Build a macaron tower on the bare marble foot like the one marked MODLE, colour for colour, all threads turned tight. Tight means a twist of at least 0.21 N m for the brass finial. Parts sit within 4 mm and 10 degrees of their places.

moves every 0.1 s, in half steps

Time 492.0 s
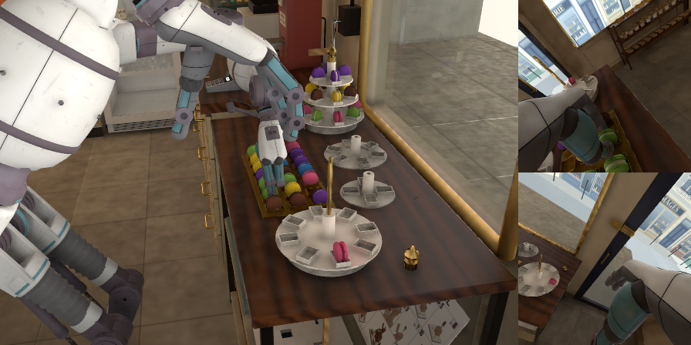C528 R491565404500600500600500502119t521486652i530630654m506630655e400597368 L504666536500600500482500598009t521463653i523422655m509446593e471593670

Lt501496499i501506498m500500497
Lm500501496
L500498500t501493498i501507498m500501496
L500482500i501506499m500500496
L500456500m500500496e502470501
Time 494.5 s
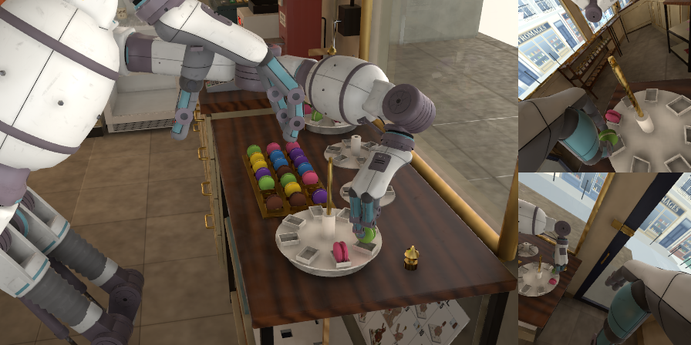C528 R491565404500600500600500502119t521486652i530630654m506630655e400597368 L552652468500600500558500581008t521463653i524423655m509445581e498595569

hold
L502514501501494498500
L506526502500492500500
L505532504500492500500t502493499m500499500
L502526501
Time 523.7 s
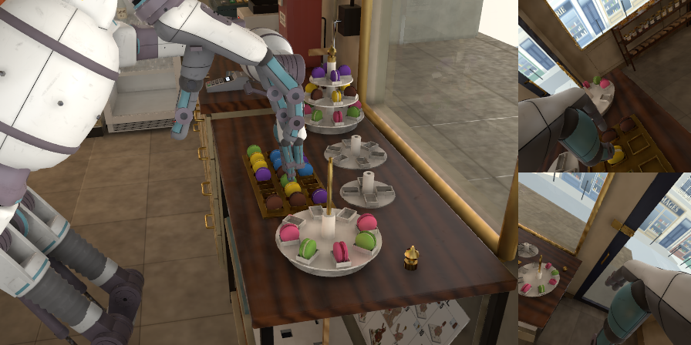C528 R491565404500600500600500502119t521486652i530630654m506630655e400597368 L516654537500600499482501598015t521467654i523417655m509445593e474598666

L505522598e440508569
L507518573e456504548
L505514544
L504506519
hold
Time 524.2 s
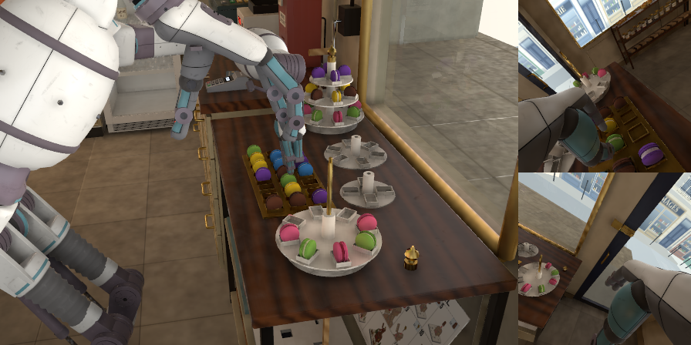C528 R491565404500600500600500502119t521486652i530630654m506630655e400597368 L516657551500600499482501598015t521467654i523417655m509445593e463600677

hold
L500500500
L500502500
L498518499
L497534497
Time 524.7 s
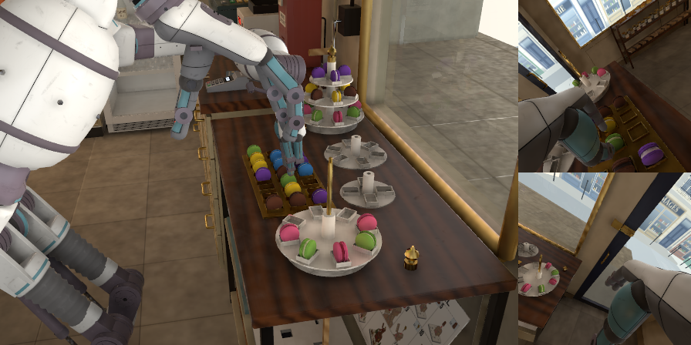C528 R491565404500600500600500502119t521486652i530630654m506630655e400597368 L516659551500600500482500598015t521467654i523417655m509445593e464600677

L499544497
L500540500
L499526502
hold
hold
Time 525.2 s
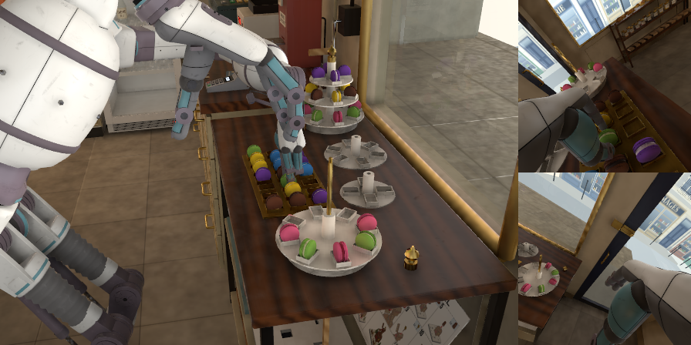C528 R491565404500600500600500502119t521486652i530630654m506630655e400597368 L516665551500600500482500598015t521467654i523417655m509445593e463604677

hold
hold
Lt500495500i501506500
Lt500494500i501507500
Lt500494500i501507500
Lt500498499i500503499
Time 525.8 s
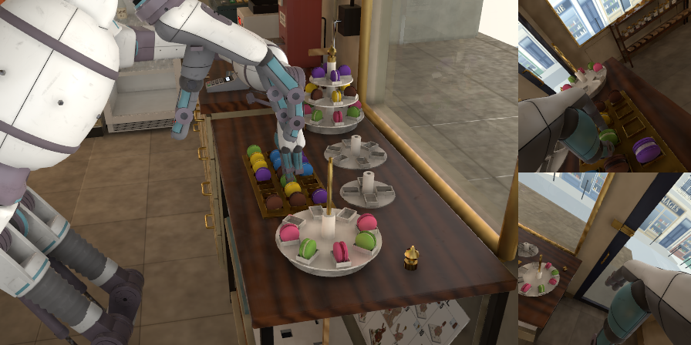C528 R491565404500600500600500502119t521486652i530630654m506630655e400597368 L516665551500600500482500598009t522463654i523422656m509445593e463604677

Lt500495498i501506498m500500498
L500502500t500493498i501508498m500501496
L500500500i501507498
L500498500m500500496
L500482500m500500496
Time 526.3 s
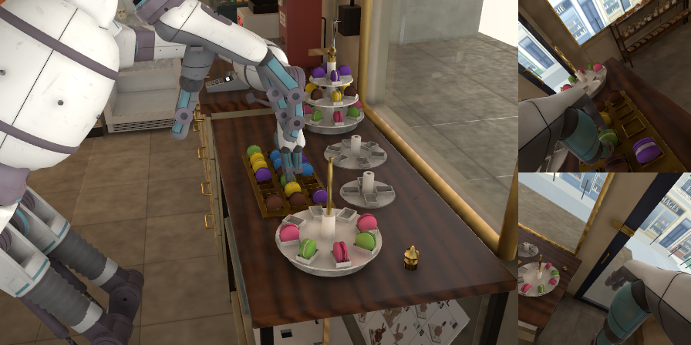C528 R491565404500600500600500502119t521486652i530630654m506630655e400597368 L516665551500600500482500598008t521463653i524423655m509446588e463604677

L500460500m500500496e504476501
L505436491500496500500t501493499m500500496e510464497
L512420479500488500500e520458486
L527430450500476500500m500500497
L548462420500466500500
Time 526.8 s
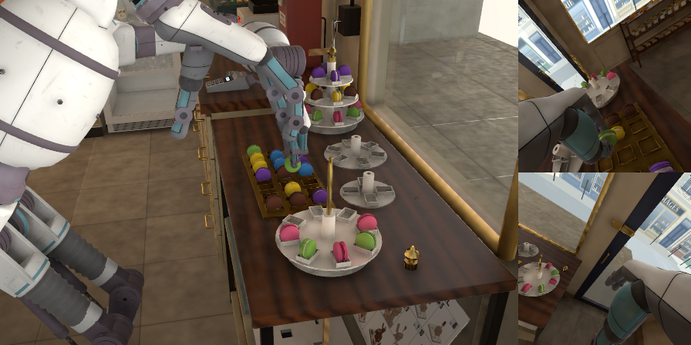C528 R490565404500600500600500502119t521486652i530630654m506630655e400596368 L520650544500600500471500596008t521463654i524423655m509446582e467596674

L561490395500458500500m500499498
L567502386500454500500
L567502386501452498500e572494395
L566502388501452498500e566496388
L563502391500454496500e560498386
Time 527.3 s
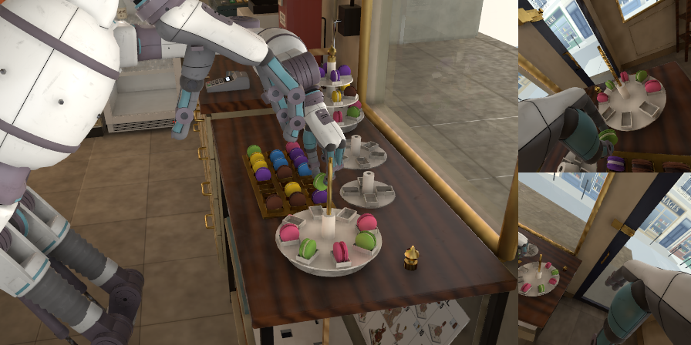C528 R491564404500600500600500502119t521486652i530630654m506630655e400596368 L537649517498600500436499577009t521463654i524423655m509445581e485595650

L561504397500456496500
L550510412500462496500
L541508432499470497500
L524508460501480498500
L511504483
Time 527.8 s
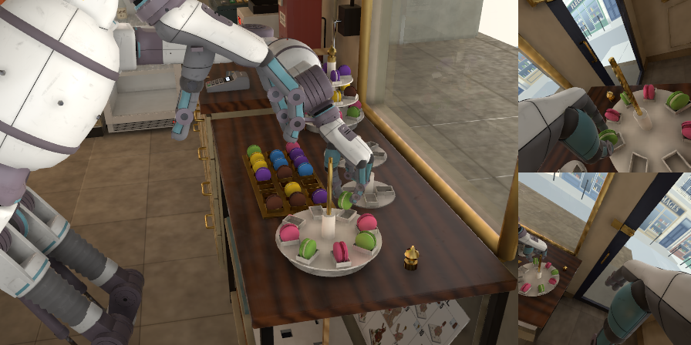C528 R491565403500600500600500502119t521486652i530630654m506630655e400596368 L547651500499600500418499558009t521463654i523423655m509445581e495596627

hold
L499502502499500497500
hold
hold
L501512498500498500500t502493498
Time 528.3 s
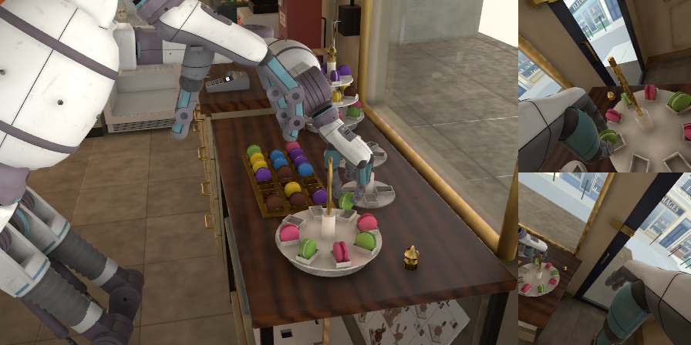C528 R491565404500600500600500502119t521486652i530630654m506630655e400596368 L547651500500600500418500558009t521463654i524423655m509445581e495597626

L501526496500494500500e500508494
L501532496
L503526499
hold
L499506502
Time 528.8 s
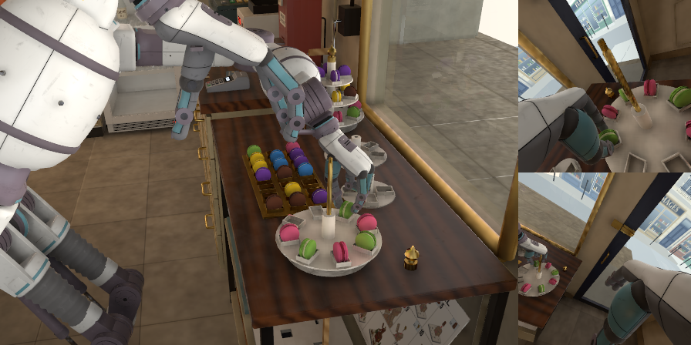C528 R491565403500600500600500502119t521486652i530630654m506630655e400597368 L547657499500600500417500555009t522463653i523423655m509445581e495599625

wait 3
Lt500497499i500503499
Lt500499500i500501500
Lt500501500i500499500
hold
Lt500501500i500499500
Lt500501500i500499500
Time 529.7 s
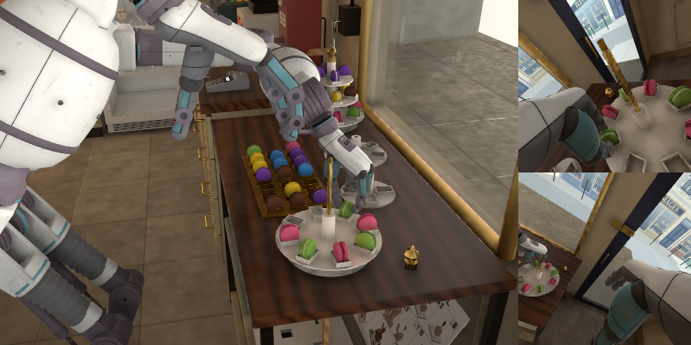C528 R491565404500600500600500502119t521486652i530630654m506630655e400597368 L547657499500600500417500555011t522465653i523421655m509445581e495600626

Lt500504500i499496500
hold
Lt500502500m500500503
Lt500499500m500499505
L500486500m500499505
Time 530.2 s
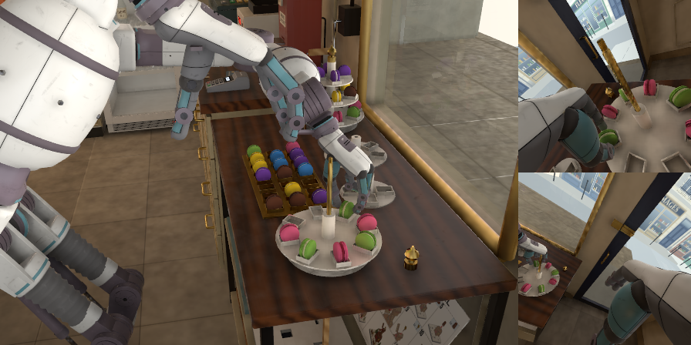C528 R491565404500600500600500502119t521486652i530630654m506630655e400597368 L547657499500600500417500555016t521468653i523417655m509445584e495600626

L500460500m500501508
L497434507500502500500m500502505
L487420523500508500500m499501505e496454528
L472436551500514500500e484460560
L455472585500520500500e466484594
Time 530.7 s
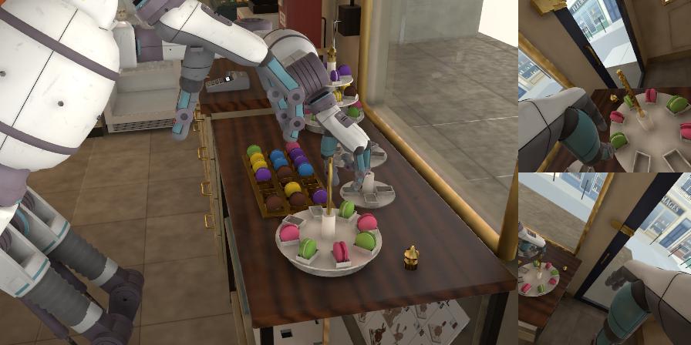C528 R491565403500600500600500502119t521486652i530630654m506630655e400597368 L545643504501600500420501560015t522467653i523417655m508446592e494592631

L441506610499524502500m500500501e451504618
L438518618499524502500e440510625
L438522618501524503500e433510620
L437522615501524503500e424512615
L438522613501524503500e419506613
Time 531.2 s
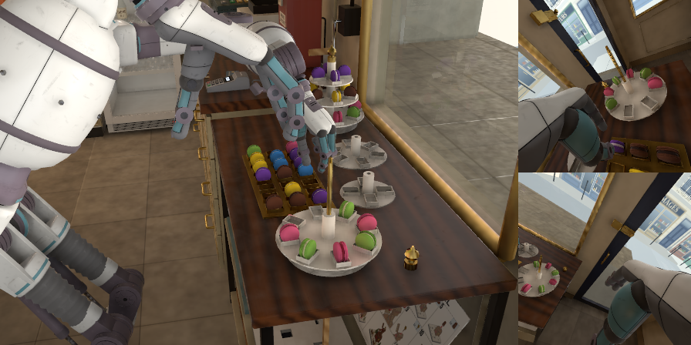C528 R491565404500600500600500502119t521486652i530630654m506630655e400597368 L529646531501600500433501575015t522467653i523417655m508446593e478594661

L438520613501524503500e411504610
L437522615501524503500e408502602
L438520618499524502500e398498598
L436520617500524504500
L437518615501524503500
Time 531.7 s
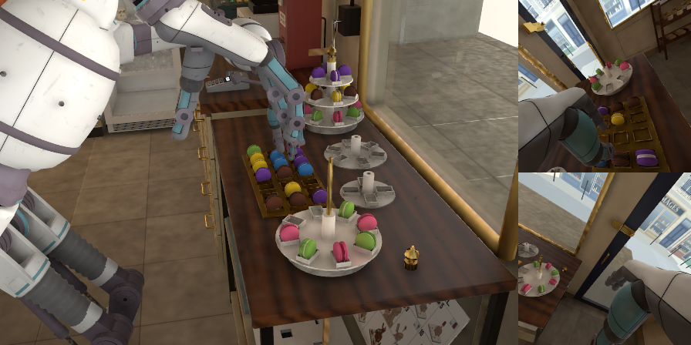C528 R491565404500600500600500502119t521486652i530630654m506630655e400597368 L515650557502600500449501586015t522467653i523417655m508446593e454594687

L438520613501526503500
L437522615501526503500
L440520612499528502500e385490561
L443522605501528503500e395488550
L454520587501526503500e418488535
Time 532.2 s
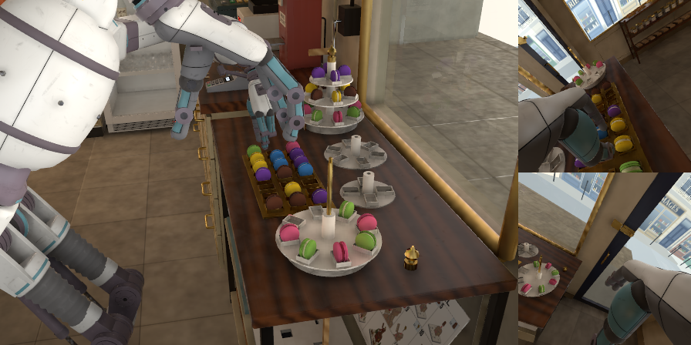C528 R491565404500600500600500502119t521486652i530630654m506630655e400597368 L499654585502600499469501595015t522467653i523417655m508446593e425593703

L464518566501522503500
L478512541501514503500
L490506520
L498502506501502503500
hold
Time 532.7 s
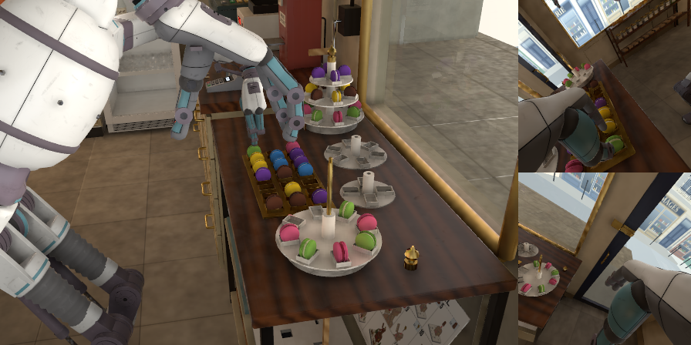C528 R491565404500600500600500502119t521486652i530630654m506630655e400597368 L492657597501600500482500598015t522467653i523417655m508446593e416592706

hold
L502518501
L504536501
L502544501
L502538501
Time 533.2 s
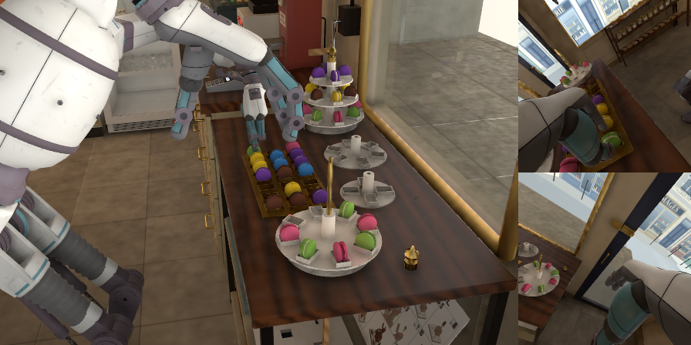C528 R491565404500600500600500502119t521486652i530630654m506630655e400597368 L493663597500600500482500598015t522467653i523417655m508446593e417593706

L500522500
L499508502
hold
hold
hold
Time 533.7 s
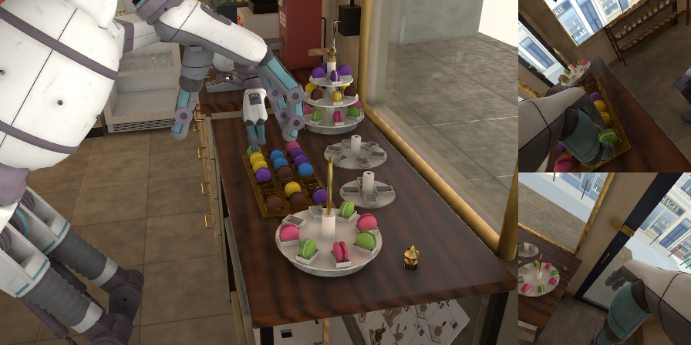C528 R491565403500600500600500502119t521486652i530630654m506630655e400597368 L493665597500600500482500598015t522467653i523417655m508446593e417594706

Lt500496500i501505500
Lt500494500i501507500
Li501507500
Lt500499500i500503500
Lt500496498i501505498m500500499
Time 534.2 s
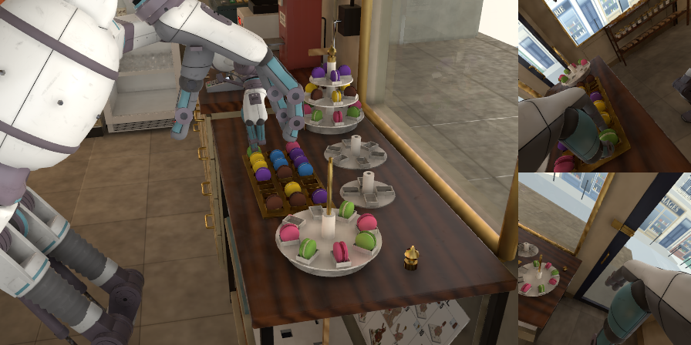C528 R491565403500600500600500502119t521486652i530630654m506630655e400597368 L493665597500600500482500598009t522464654i523422656m508446593e417594706

Lt500493498i501507497m500501496
L500500500
L500498500i501507499m500500496
L500482500t501493499m500500496
L500456500m500500496
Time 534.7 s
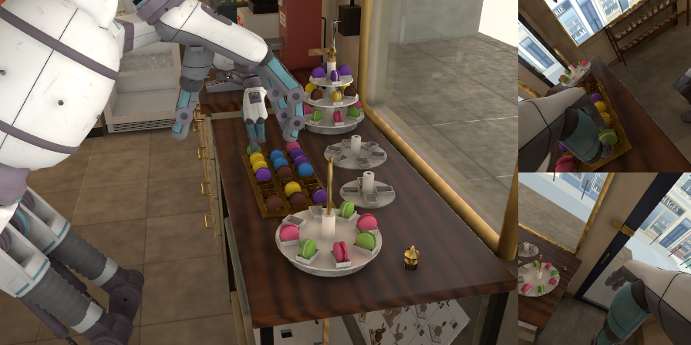C528 R491565404500600500600500502119t521486652i530630654m506630655e400597368 L493663598500600500482500598008t521463653i524423655m508446587e417594706

L502432488500504500500m500500496
L506420466500510500500e537480488
L515434433500518500500m500499497
L524464398499524502500
L529492374501526503500
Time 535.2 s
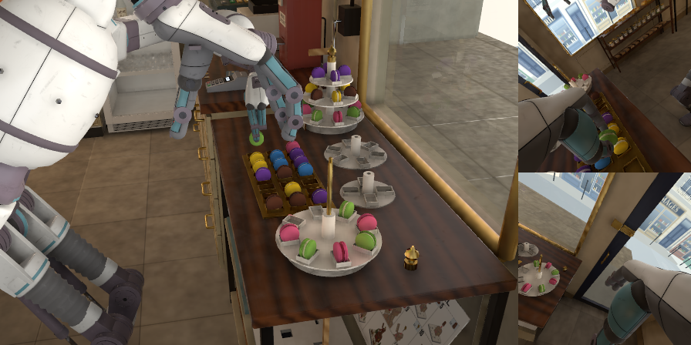C528 R490565404500600500600500502119t521486652i530630654m506630655e400596368 L496649582500600500496500600008t521463654i524423656m509445582e430592701

L530502366502526501500m500499498e639516420
L530502366500526500500e632510411
L527500367498526499500e624510404
L527502367498526499500e617514395
L527504367498526499500e609514387
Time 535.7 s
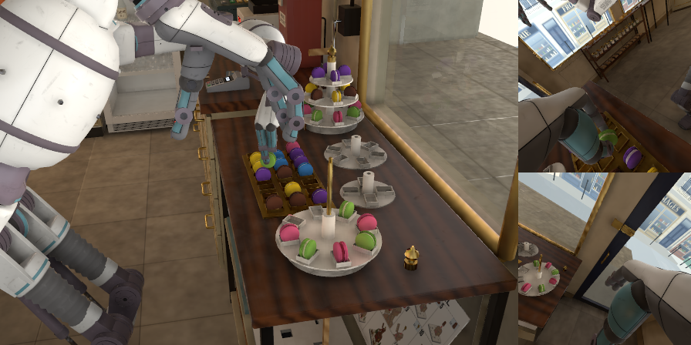C528 R491565404500600500600500502119t521486652i530630654m506630655e400596368 L504649548499600500518500598009t521463654i524423656m509444580e464595678

L530502366498526499500e600510382
L529504368500524500500e592512375
L529502368499526497500e584510369
L529502368499526497500e575508364
L527502371499528497500e565508362
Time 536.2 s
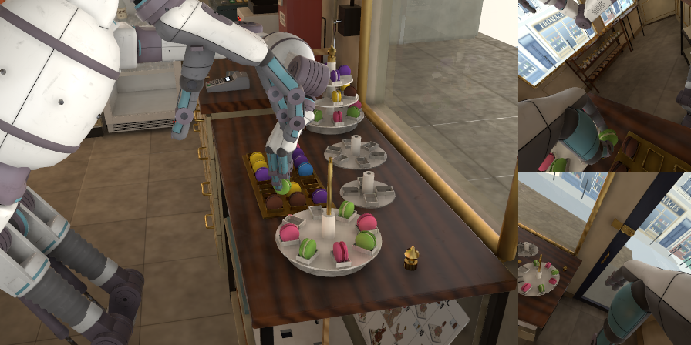C528 R491565404500600500600500502119t521486652i530630654m506630655e400596368 L512650515499600500541500591009t521463654i524423656m509444580e487598645

L527504378499528497500e553512362
L523506395498526499500t502493498e538512377
L517506421498522499500e525506405
L510506452499516497500
L503502480
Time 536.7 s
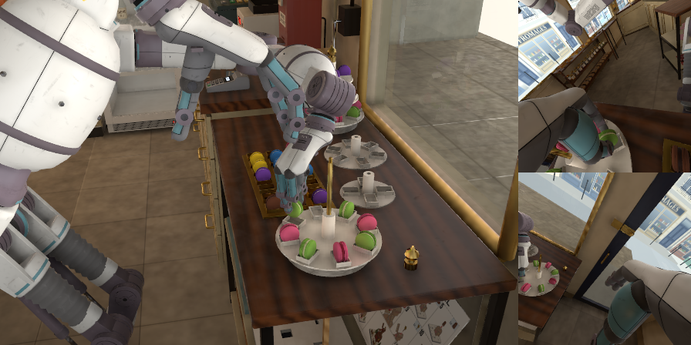C528 R491565403500600500600500502119t521486652i530630654m506630655e400597368 L516652493500600500558500582009t522463653i524423656m509444580e497600618

hold
hold
hold
L502512501500496500500
L501524503
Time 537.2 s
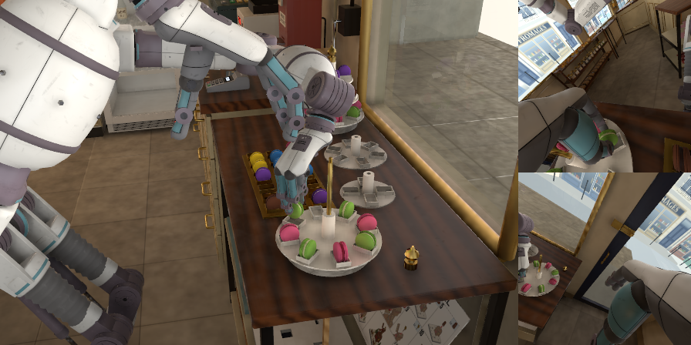C528 R491565403500600500600500502119t521486652i530630654m506630655e400597368 L517653494500600500556500583009t522463653i524423656m509444580e497600617

L501530503500496500500
L501526503
L500516500
L500506500
hold
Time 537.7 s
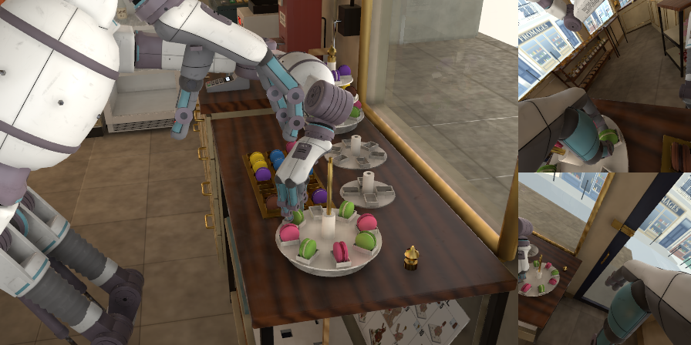C528 R491565403500600500600500502119t521486652i530630654m506630655e400597368 L517657494500600500556500583009t522463653i524423656m509444580e496603618

hold
Lt501497499i500503499
Lt500499500i500501500
Lt500501500i500499500
hold
Lt500501500i500499500
Lt500501500i500499500
Lt500505500i499495500m500500501
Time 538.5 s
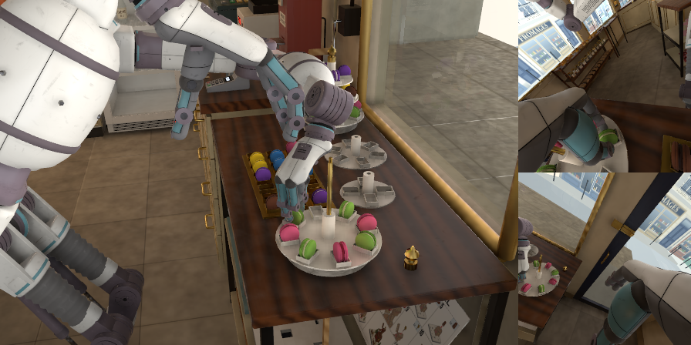C528 R491565404500600500600500502119t521486652i530630654m506630655e400597368 L517657494500600500556500583012t522465653i524421656m509444580e496603618

Lt500504500i499495499m500502504
Lt500502500i499497499m500501504
Lt500499500m500503506
L500484500t500498500m500502505
L500456500m500501505e504472500
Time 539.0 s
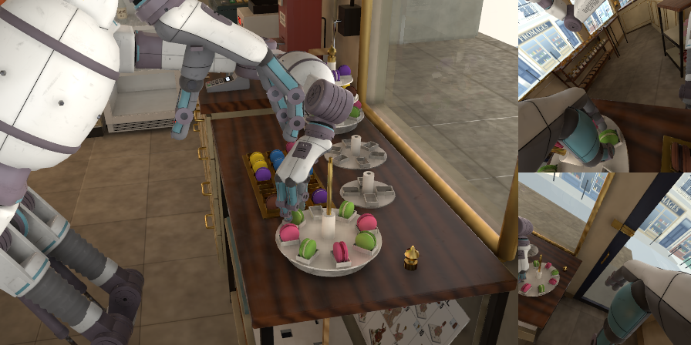C528 R491565404500600500600500502119t521486652i530630654m506630655e400597368 L517655494500600500556500583014t522467653i523417655m509448588e496603618

L501430513500496500500e503458514
L502420535500490500500i500501500m500499502e496456539
L503440572499484502500m500499502e484466577
L508476608499478502500m500499502
L509510634501474503500m500499502
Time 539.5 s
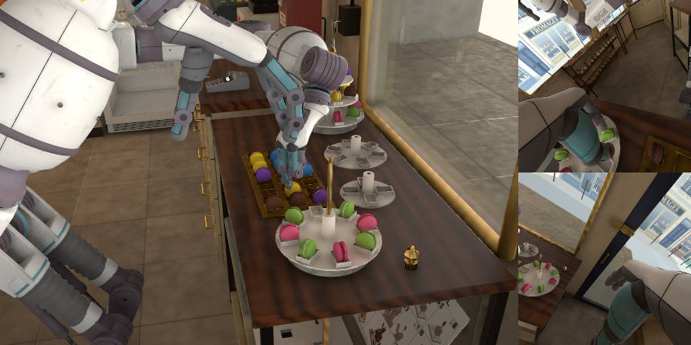C528 R491565403500600500600500502119t521486652i530630654m506630655e400597368 L517643510500600500545500590014t522467653i523417655m509447591e493594632

L511520641500474500500m500499502e441508634
L509522640500476500500e434504629
L508522638500476500500e429504621
L508522638501476503500e423506614
L510518638501476503500e419502606
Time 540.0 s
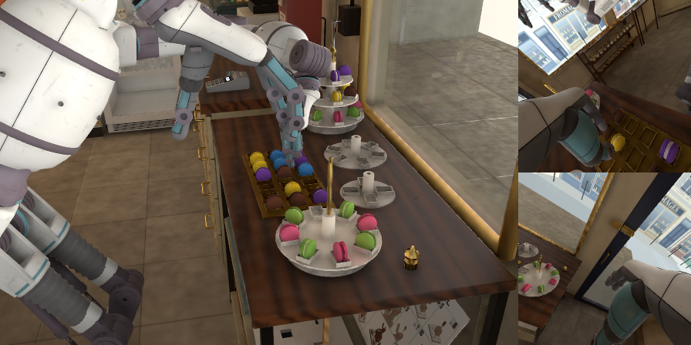C528 R491565403500600500600500502119t521486652i530630654m506630655e400597368 L519648546500600500524500597014t522467653i523417655m509446593e476596664

L511520639502476501500e416500598
L510520638500476500500e411500593
L510518638500474500500e407496587
L508520638502474501500e406496580
L509520634502472501500e407498570
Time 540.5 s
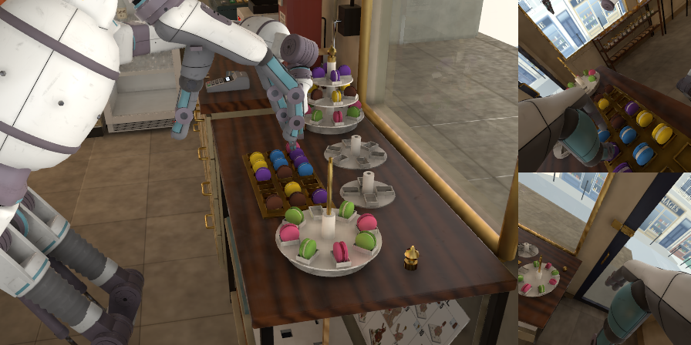C528 R491565404500600500600500502119t521486652i530630654m506630655e400597368 L521653581500600500502500600014t522467653i523417655m509446593e452596687

L509520628502472501500e413496559
L508520610500474500500e424494548
L505516583500478500500
L502512550502484501500
L503506520502492501500
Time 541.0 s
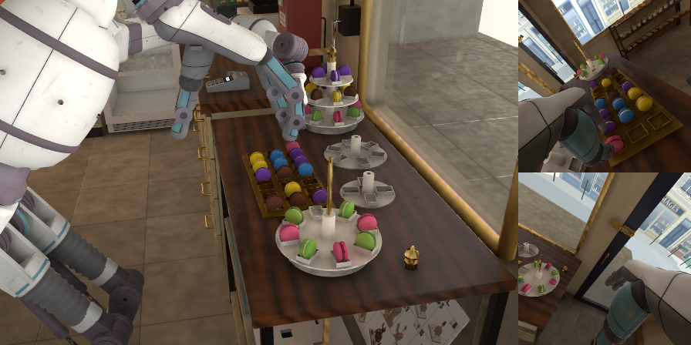C528 R490565404500600500600500502119t521486652i530630654m506630655e400597368 L522657603500600500483500598014t522467653i523417655m509446593e435595698

hold
L501500498
hold
hold
hold
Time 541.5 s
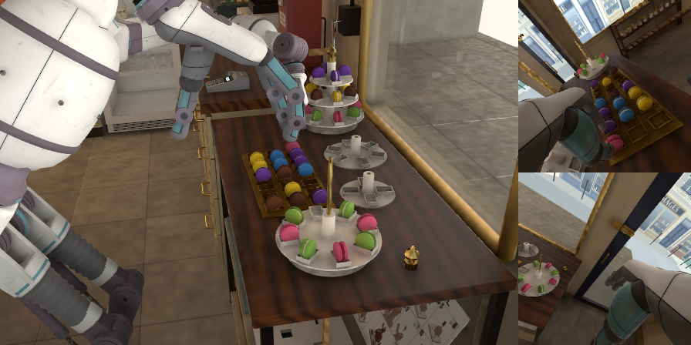C528 R491565404500600500600500502119t521486652i530630654m506630655e400597368 L522657603500600500482500598014t522467653i523417655m509446593e435595699

L500518500
L498536499500498500500
L498544499
L500538500
L500524500
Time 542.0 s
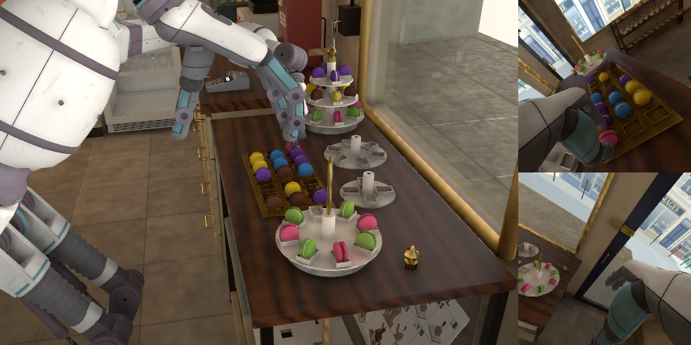C528 R491565404500600500600500502119t521486652i530630654m506630655e400597368 L522665603499600500481500598014t522467653i523417655m509446593e435598698

hold
hold
hold
Lt499496500i500503500
Lt500495500i501505500
Lt500495500i501505500
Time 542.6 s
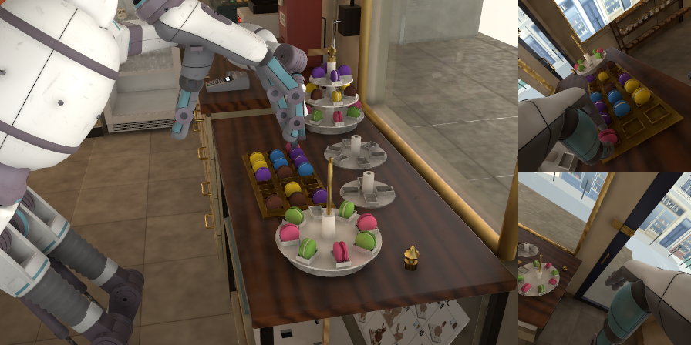C528 R491565404500600500600500502119t521486652i530630654m506630655e400597368 L522665603500600500481500598009t521463653i523421655m509446593e435598698

Lt500495500i501505500
Lt500498499i500503499m500500499
Lt500495498i500506498m500500496
hold
L500498500t501493499i501506499m500500496
